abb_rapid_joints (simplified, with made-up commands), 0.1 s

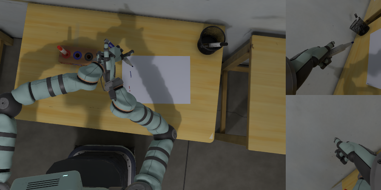R joints 54 27 -12 124 34 -66 145, 589 -63 363, 43 88 19, 90 -41 -11, 0, tips 46 84 65, 19 40 48, 4 38 45. L joints 98 24 -74 78 45 -52 70, 649 -143 150, 41 -18 -89, -66 61 -43, 0, tips 54 -81 66, 19 -35 49, 4 -37 46. Torso joints 147. Base. Camera 362 -246 1398, 9 1 -100, 3 -100 0
T_ROB_R: MoveAbsJ [54.1,27.4,-12.1,124.2,33.8,-66.3,145.4], v10, fine, tool0;
T_ROB_R: g_MoveTo 0.0;
T_ROB_R: Set_thumb [45.7,83.9,65.4];
T_ROB_R: Set_index [19.2,39.8,48.0];
T_ROB_R: Set_middle [3.8,38.4,45.3];
T_ROB_L: MoveAbsJ [97.9,23.8,-74.4,78.3,45.0,-52.1,69.7], v10, fine, tool0;
T_ROB_L: g_MoveTo 0.0;
T_ROB_L: Set_thumb [53.8,-80.6,66.4];
T_ROB_L: Set_index [18.6,-34.7,49.5];
T_ROB_L: Set_middle [4.1,-37.0,46.0];
Set_torso [146.7];
Set_base [0.0,0.0,0.0];

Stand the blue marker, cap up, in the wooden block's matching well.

T_ROB_R: MoveAbsJ [54.2,27.4,-12.1,124.3,33.8,-66.4,145.5], v10, fine, tool0;
T_ROB_R: Set_thumb [46.2,84.1,65.3];
T_ROB_R: Set_index [19.4,43.3,45.8];
T_ROB_R: Set_middle [3.9,42.8,43.1];
T_ROB_L: MoveAbsJ [92.3,26.1,-65.9,84.0,45.1,-57.2,85.4], v400, fine, tool0;
T_ROB_L: Set_thumb [53.5,-80.6,66.7];
T_ROB_L: Set_index [18.8,-37.9,46.7];
T_ROB_L: Set_middle [4.1,-42.0,43.0];
